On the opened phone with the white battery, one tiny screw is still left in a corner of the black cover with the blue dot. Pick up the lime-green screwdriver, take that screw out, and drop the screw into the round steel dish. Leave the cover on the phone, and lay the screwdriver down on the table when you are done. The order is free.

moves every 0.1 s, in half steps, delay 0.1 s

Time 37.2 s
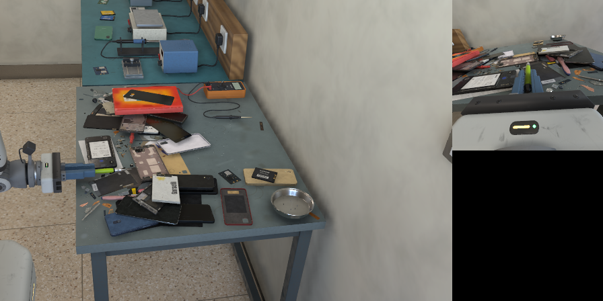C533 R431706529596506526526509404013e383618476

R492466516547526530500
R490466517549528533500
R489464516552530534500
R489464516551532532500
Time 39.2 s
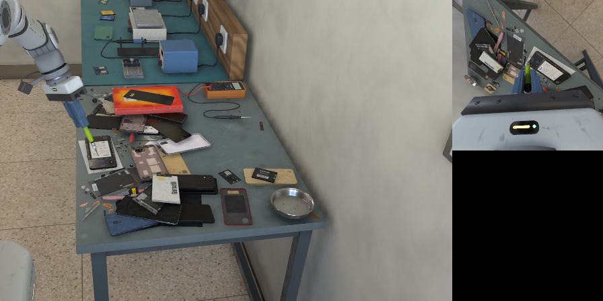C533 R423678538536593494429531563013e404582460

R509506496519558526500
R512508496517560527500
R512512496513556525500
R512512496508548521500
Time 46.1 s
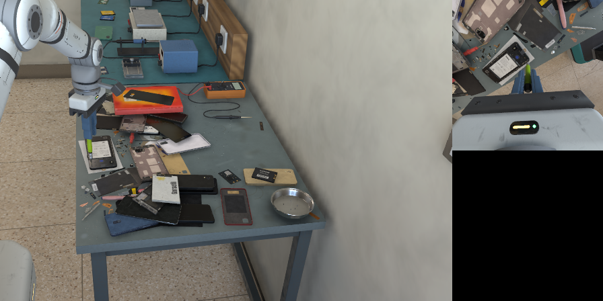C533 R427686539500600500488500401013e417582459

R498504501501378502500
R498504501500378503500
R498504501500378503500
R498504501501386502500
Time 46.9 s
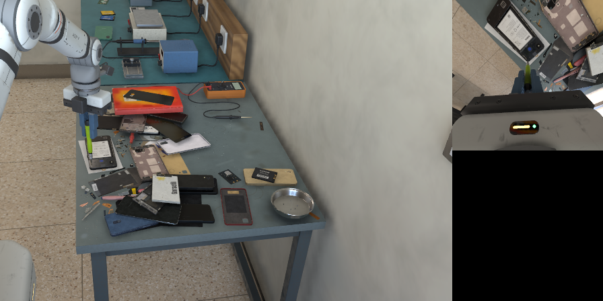C533 R427686539500600500594500465013e416582459

R500500500
R500496500500508500500
R500496500500550500500
R500496500500596497500
R500498500500616497500
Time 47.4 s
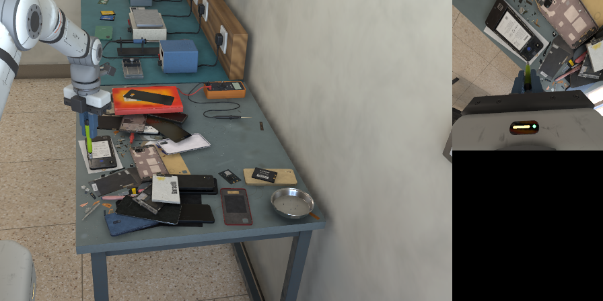C533 R427685539500600500587500451013e416582459

R500500500500618497500
R500500500500620497500
R500500500499620498500
R499498498499620498500
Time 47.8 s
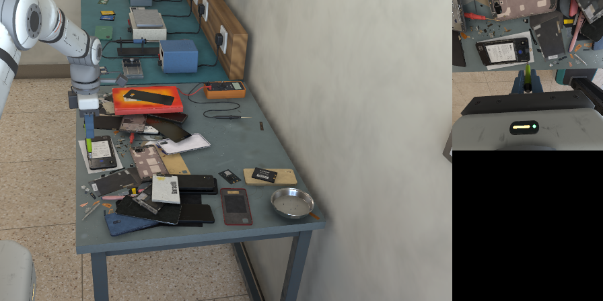C533 R427685539500600500518500402013e416582459

R500498497500620497500
R499500498500620497500
R500500500500622497500
R500500500499622498500
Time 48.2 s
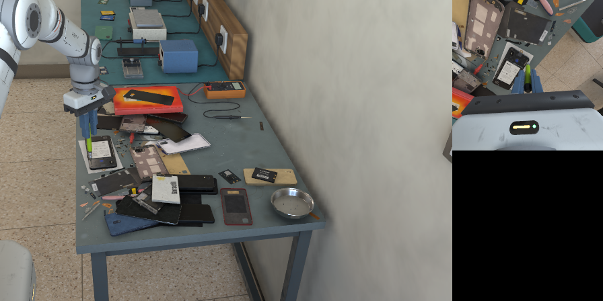C533 R427685538500600500435500424013e416582459

R500498500500620500500
R500500500502620499500
R500500500500620497500
R500500500499620498500
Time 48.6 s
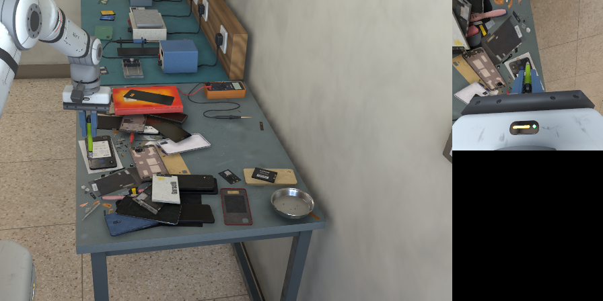C533 R427685539500600500400500504013e416582459

R500500500499620498500
R500500500500620497500
R497498500500620497500
R497498500500622497500
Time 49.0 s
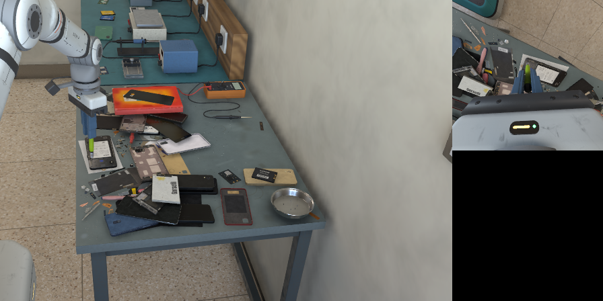C533 R427685539500600500440500580013e416582459

R500500500500622497500
R501500502500620497500
R501500502502620499500
R500500500502620499500
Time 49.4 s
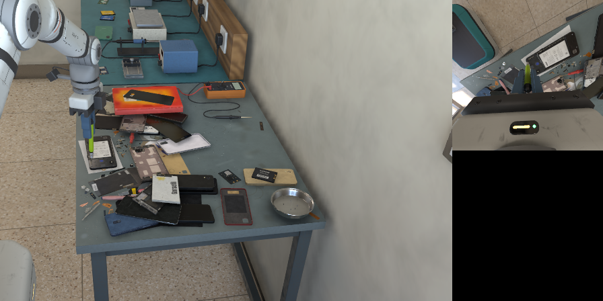C533 R427685539500600500526500597013e416582459

R500498500500620497500
R500498500500620497500
R500500500500612497500
R500500500500572500500
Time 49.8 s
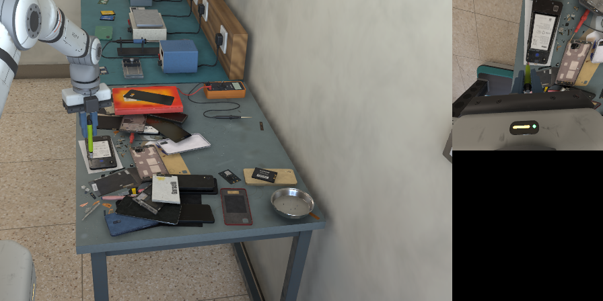C533 R427685539500600500592500540013e416582459

R500500500500526500500
R500500500500504500500
hold
hold
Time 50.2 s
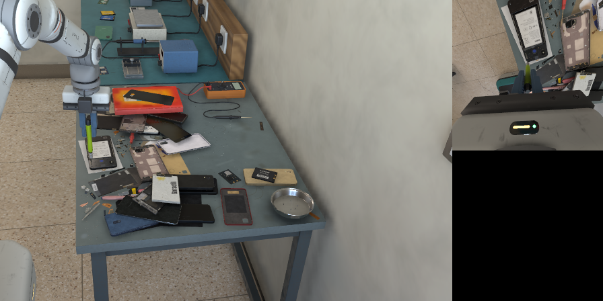C533 R427685539500600500600500509013e416582459

R502500499
hold
R500502497
R499506498500492500500
R500504500500452500500
R500502500498406501500
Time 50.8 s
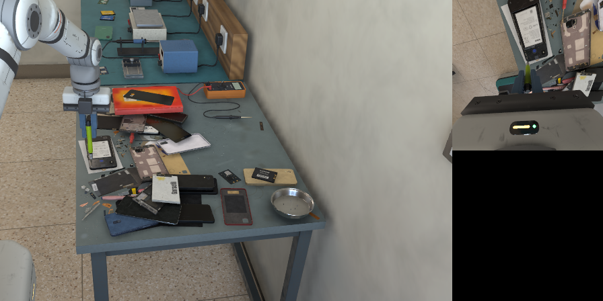C533 R427686539500600500599500512013e416582459

R500502500500384503500
R499502498500380503500
R499502498500378503500
R499504498500378503500
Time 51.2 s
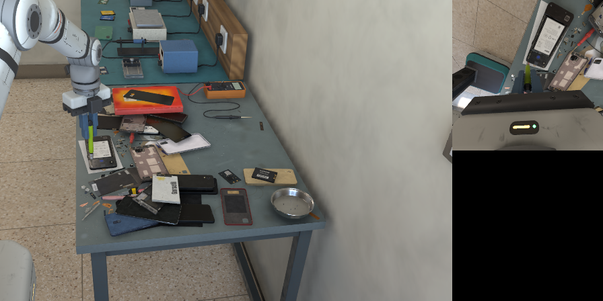C533 R427686539500600500563500578013e416582459

R502504499500380503500
R502502499500380503500
R502502499500380503500
R500504500500378503500
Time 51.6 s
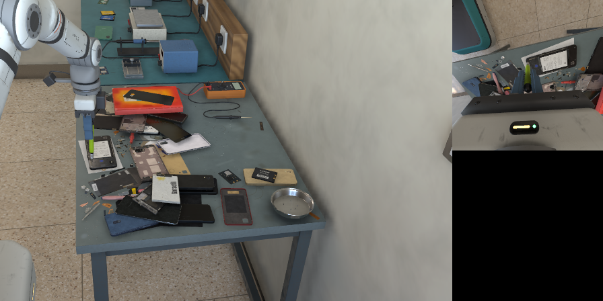C533 R427686538500600500478500598013e416582459

R500504500501378502500
R500504500501380502500
R500504500500380503500
R500504500500380503500
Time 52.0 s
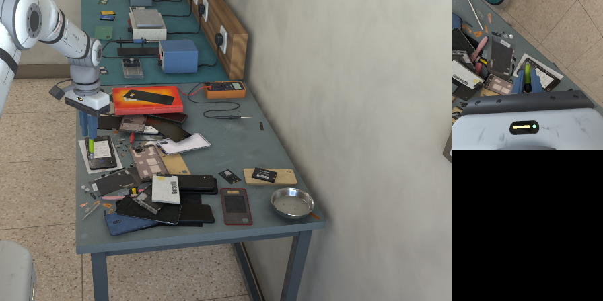C533 R427686538500600500410500544013e416582459

R500504500500380503500
R500504500501378502500
R500504500500378503500
R500504500500380503500
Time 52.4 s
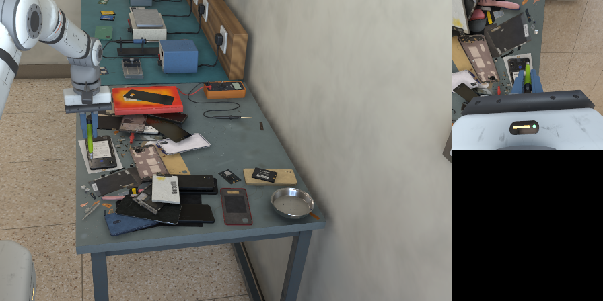C533 R427686538500600500410500457013e416582459

R500504500500380503500
R500504500501380502500
R498504501501380502500
R498504501498378501500
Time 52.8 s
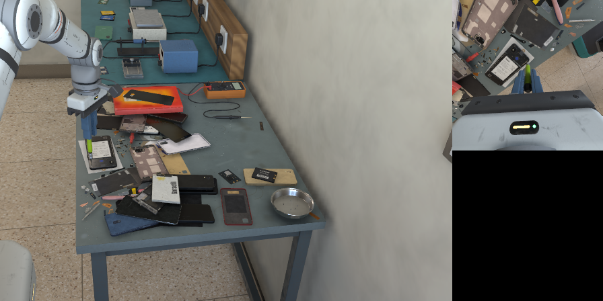C533 R427686538500600500477500403013e417582459

R498504501498378501500
R500504500500380503500
R500504500501380504500
R500504500500388503500
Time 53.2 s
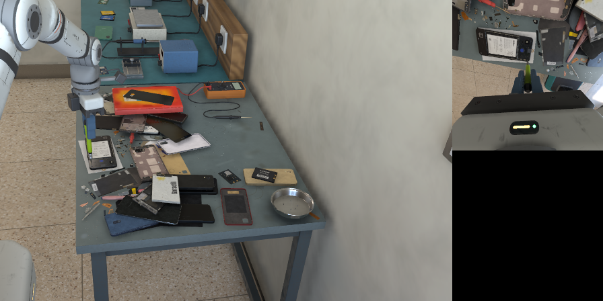C533 R427686539500600500562500421013e416582459

R500504500501428502500
hold
R500504500500496500500
hold
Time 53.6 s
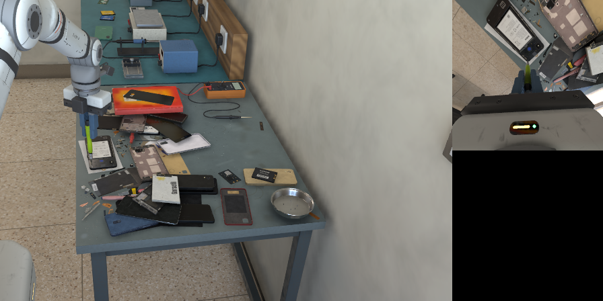C533 R427686539500600500593500464013e416582459

hold
R500498500
R500496500500508500500
R500494500500550500500
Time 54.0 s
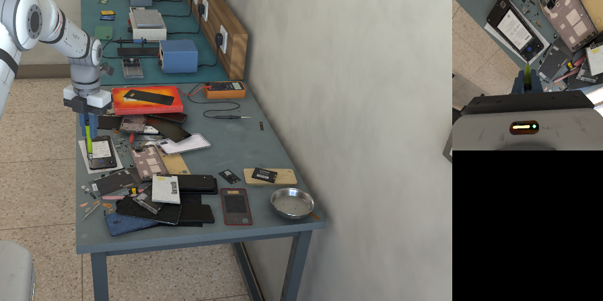C533 R427686539500600500594500465013e416582459

R500496500500596497500
R500498500500616497500
R499500498500620497500
R502500499500620497500
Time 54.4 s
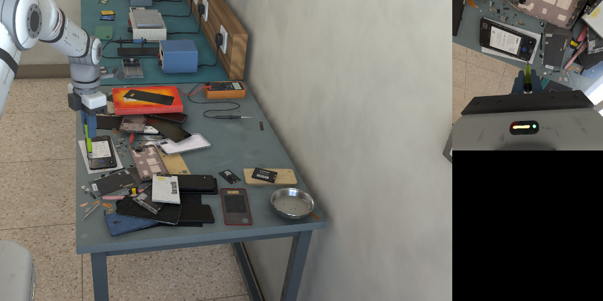C533 R427685539500600500559500419013e416582459

R502500499500620497500
R500500500499620498500
R499498498499620498500
R500498500500620497500
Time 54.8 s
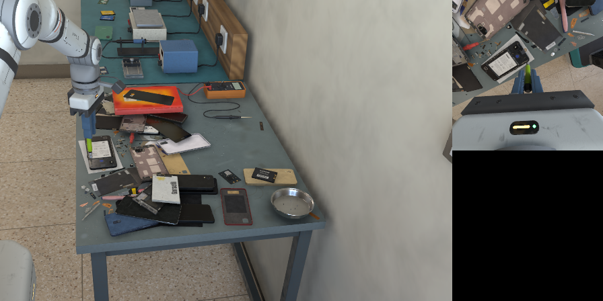C533 R427685539500600500474500404013e416582459

R500500500500620497500
R499500498502620499500
R499500498502620499500
R500498500499620498500
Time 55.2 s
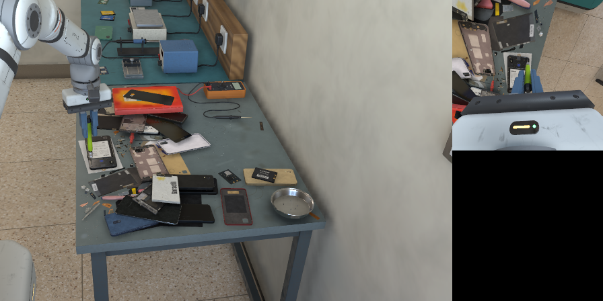C533 R427685538500600500408500460013e416581458

R500500500499620498500
R500500500500622497500
R499498498500622497500
R498498501502620499500
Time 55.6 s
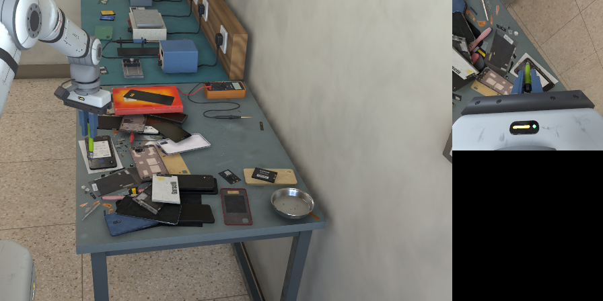C533 R427685538500600500412500547013e416581458

R498500501502620499500
R500500500499620498500
R500500500499620498500
R500500500500620497500
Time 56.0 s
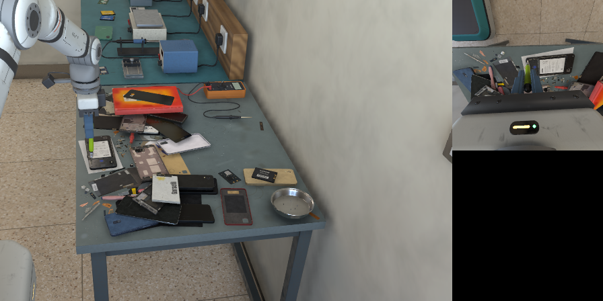C533 R427685538500600500481500598013e416581459

R500500500500620497500
R500498500500620497500
R501500502500622497500
R500500500500622497500
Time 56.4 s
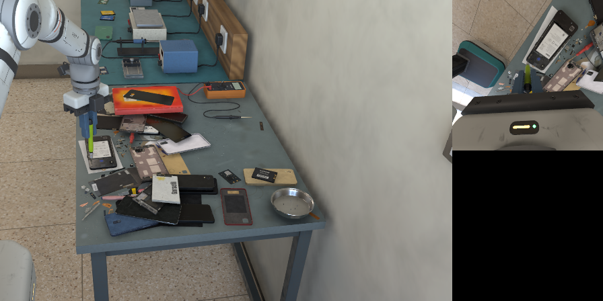C533 R427685539500600500565500576013e416582459

R500500500500612497500
R500500500502570499500
R500498500500526500500
hold
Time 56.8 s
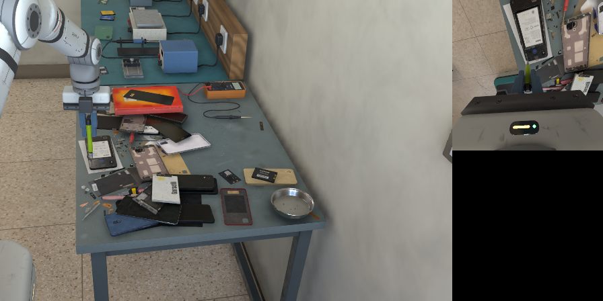C533 R427685539500600500599500511013e416582459

hold
R500506500
R500510500500492500500
R500508500500450500500
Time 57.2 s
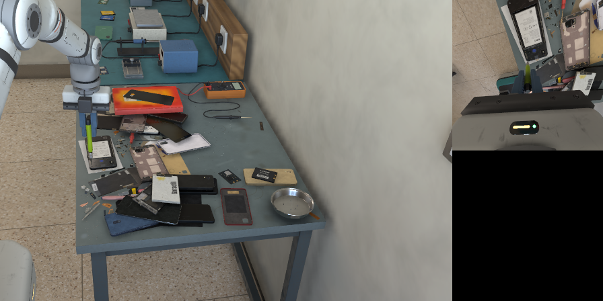C533 R427685539500600500600500509013e416582459

R500504500501406502500
R500504500500384503500
R500504500500378503500
R502504499500378503500
